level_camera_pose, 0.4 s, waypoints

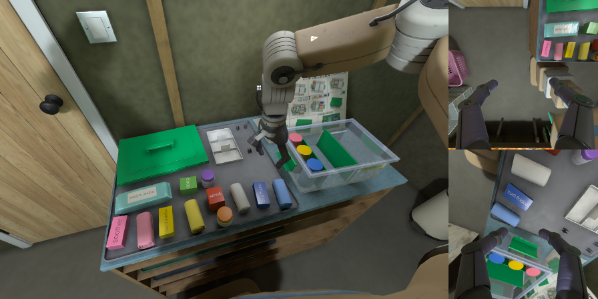R 143 433 381, 11 99 1, -60 6 80, 54, tips 0 -35 146, 0 35 147. L -440 215 142, 0 100 0, 95 0 31, 91, tips 0 54 146, 0 -53 147. Base. Head -18 46. Camera 599, 0 72 69, 100 0 0
R536608345511599501440506580054t500500500i500500500 L390554286500600500595500531091t500500500i500500500 B500500500 E500500

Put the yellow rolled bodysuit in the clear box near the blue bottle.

R535608345511599501438506578054i500501500 L390554286500600500595500531092t500501500
